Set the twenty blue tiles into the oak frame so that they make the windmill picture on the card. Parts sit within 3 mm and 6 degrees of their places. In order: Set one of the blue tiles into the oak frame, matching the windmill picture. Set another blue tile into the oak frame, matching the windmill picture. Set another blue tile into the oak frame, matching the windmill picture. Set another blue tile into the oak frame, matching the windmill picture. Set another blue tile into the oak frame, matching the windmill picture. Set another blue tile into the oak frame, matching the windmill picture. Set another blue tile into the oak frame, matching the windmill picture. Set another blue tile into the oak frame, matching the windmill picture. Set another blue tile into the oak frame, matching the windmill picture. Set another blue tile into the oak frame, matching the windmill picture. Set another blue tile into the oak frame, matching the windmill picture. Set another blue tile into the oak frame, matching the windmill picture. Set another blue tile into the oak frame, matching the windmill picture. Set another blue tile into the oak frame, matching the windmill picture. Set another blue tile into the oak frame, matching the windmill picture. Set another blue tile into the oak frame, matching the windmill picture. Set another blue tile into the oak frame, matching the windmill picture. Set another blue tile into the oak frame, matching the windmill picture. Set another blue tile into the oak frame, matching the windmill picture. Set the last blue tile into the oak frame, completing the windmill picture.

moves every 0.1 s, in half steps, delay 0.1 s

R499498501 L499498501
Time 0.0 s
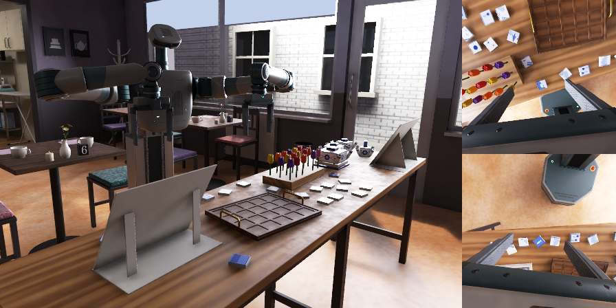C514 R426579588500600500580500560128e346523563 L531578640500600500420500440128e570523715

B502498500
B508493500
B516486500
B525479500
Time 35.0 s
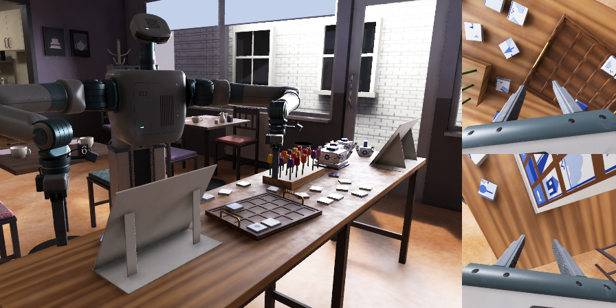C514 R394615461500600500535500406068e317532493 L549615604500600500481500402068e571540684

B479556480
B477561479
B476565478
B475568476
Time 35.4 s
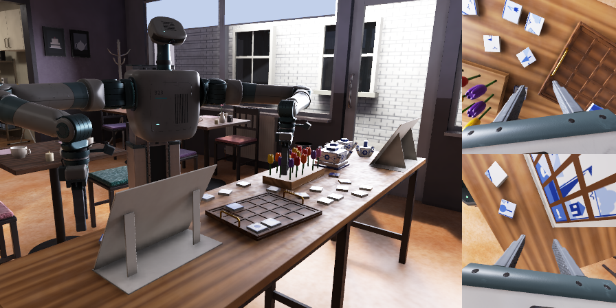C514 R399615483500600500530500405068e323532518 L561615616500600500475500403068e587540695

B474569475
B474571475
B474571476
B475570476
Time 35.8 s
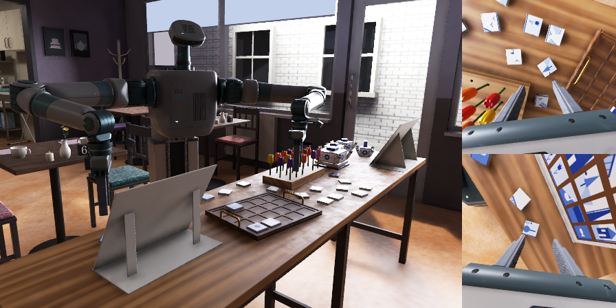C514 R406615509500600500523500403068e333532549 L577615631500600500468500405068e609540707

B475567476
B476565477
B477561479
B479557481
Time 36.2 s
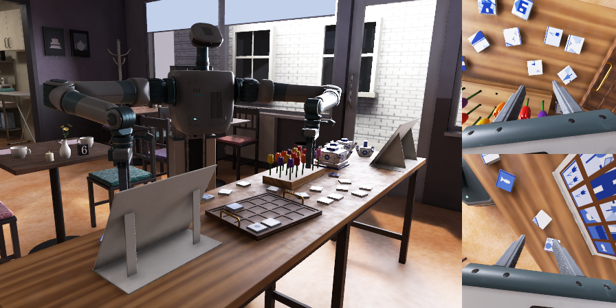C514 R415615534500600500517500401068e344532578 L594615643500600500462500407068e630540717

B481551482
B483545484
B486538486
B488531489
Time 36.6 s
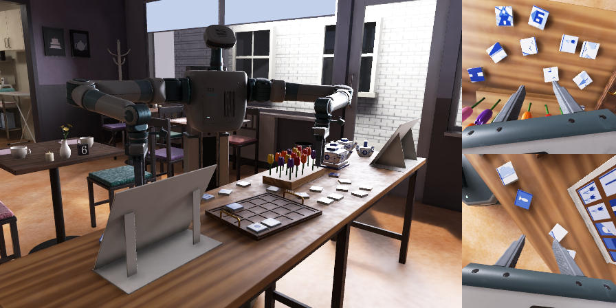C514 R422614551500600500512500401068e355532601 L607615652500600500458500409068e648540725

B491523492
B494515495
B497507497
hold
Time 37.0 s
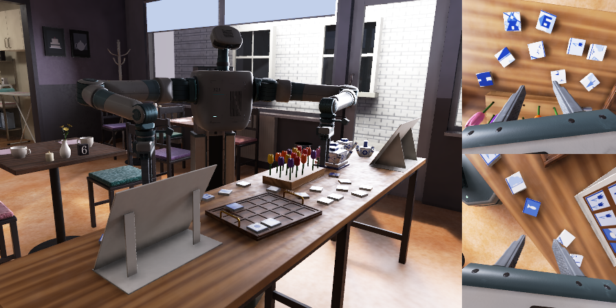C514 R426614559500600500510500400068e360532611 L612615656499600500456500410068e656540728

hold
hold
hold
hold
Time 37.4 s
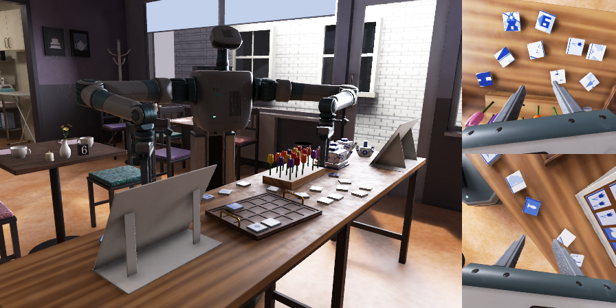C514 R425615559500600500509500400068e360532612 L612615655500600500456500410068e656540728

R491504483 L511504520
R480510460 L524510541
R464522428 L543520573
R454528407 L556528594
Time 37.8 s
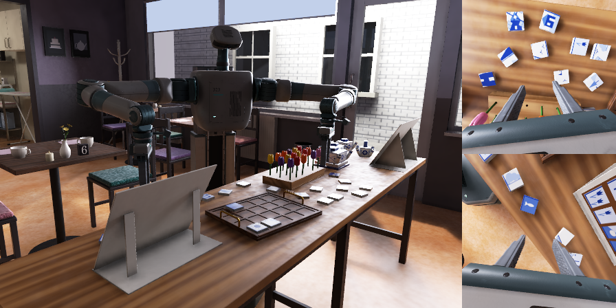C514 R423616555500600501509501400068e361533611 L614616659500600500456500410068e656539731

R447534394 L567534609
R446536390 L568538613
R444540389 L568542613
R446546387 L567546611
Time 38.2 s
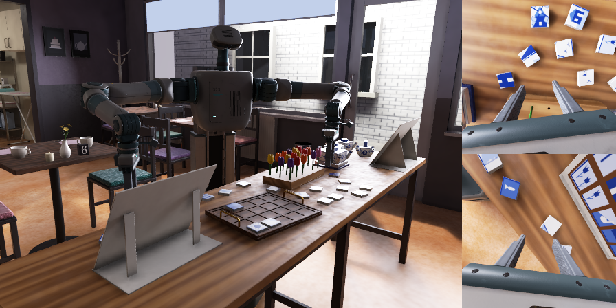C514 R415622537500600501509501400068e366535606 L625622677500600500456500410068e654537752

R446552390 L566552607
R449558398 L563558602
R460558421 L547558580e476486555
R473552448496500501500 L533552555
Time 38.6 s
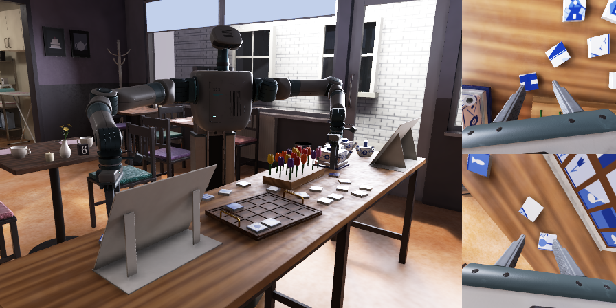C514 R406631519501600502509502400068e378541598 L636631694499600500456500410068e647531771

R487534473 L516532527
L507516513
hold
hold
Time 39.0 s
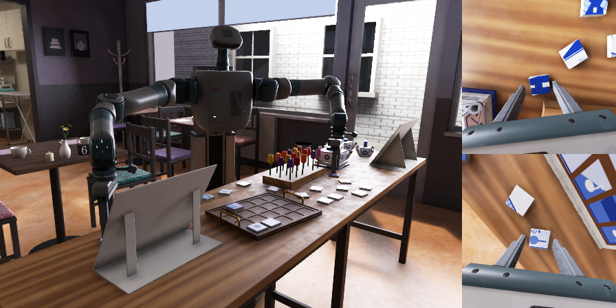C514 R404637514500600500509500400068e385546594 L640637699500600500456500410068e645530775

L499498501
R499498501
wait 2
R496500501 L499498499
hold
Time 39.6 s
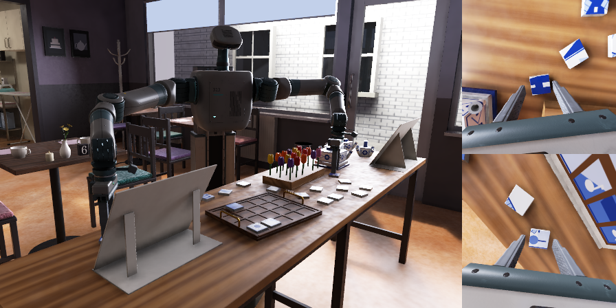C514 R403637514500600500509500400068e385546594 L640637699500600500456500410068e645530775

L499498499
hold
hold
R499498501 L499520501
L497538500
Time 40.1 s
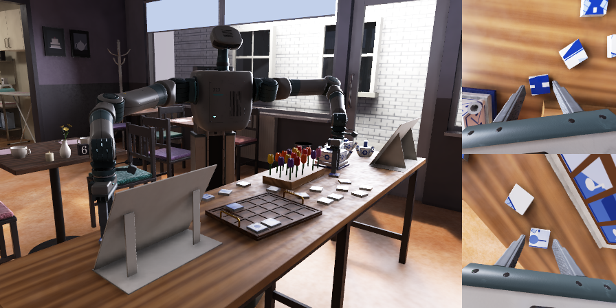C514 R403637514500600500509500400068e385546594 L639637699500600500456500410068e646531774

L499538501
hold
hold
L499498501499500499474
